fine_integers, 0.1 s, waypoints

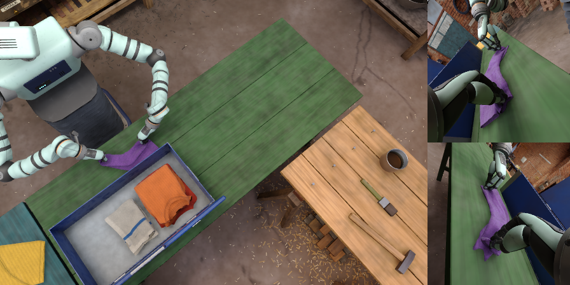R 483 -35 28, 5 5 -100, 74 67 7, 0, tips 12 32 105, 17 41 105, 3 39 106. L 524 162 13, 2 -11 -99, -20 97 -11, 0, tips 11 -39 104, 18 -40 105, 4 -38 105. Base. Camera 1084 82 1470, -23 21 -95, 63 77 2
48338,-3531,2777,12547,28493,965,0,1219,3181,10485,1704,4088,10505,342,3886,10552,52417,16243,1349,-3123,31103,-1686,0,1110,-3906,10445,1827,-3984,10478,357,-3780,10504,0,0,0

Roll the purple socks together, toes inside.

48347,-3514,3117,12418,28554,970,0,1575,5526,9429,1617,2604,9846,437,3169,10116,52419,16273,1928,-3123,31113,-1681,0,1535,-6128,9362,1583,-2577,9730,415,-2991,10050,4,9,0
